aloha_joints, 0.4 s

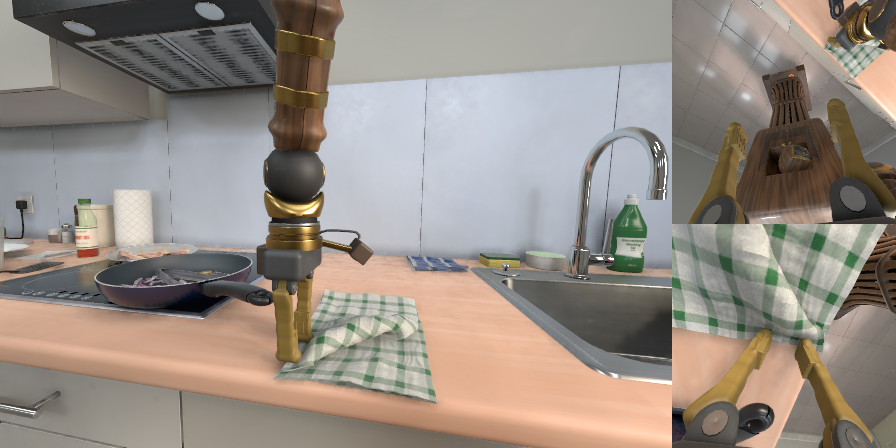R joints 139 -10 -9 111 27 -30 121, 437 -243 920, -1 0 -100, -58 81 0, 31. L joints 154 -2 61 77 -23 -88 59, 360 -48 1242, 0 1 -100, 0 -100 -1, 100. Torso joints 389. Camera 157 -61 1098, 74 -66 -9, -67 -75 1
[2.688, -0.034, 1.064, 1.347, -0.396, -1.533, 1.036, 1.00, 2.422, -0.180, -0.153, 1.942, 0.474, -0.532, 2.108, 0.31, 0.389]

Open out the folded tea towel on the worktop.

[2.687, -0.034, 1.064, 1.346, -0.396, -1.533, 1.035, 1.00, 2.415, -0.180, -0.152, 1.940, 0.475, -0.526, 2.106, 0.18, 0.389]
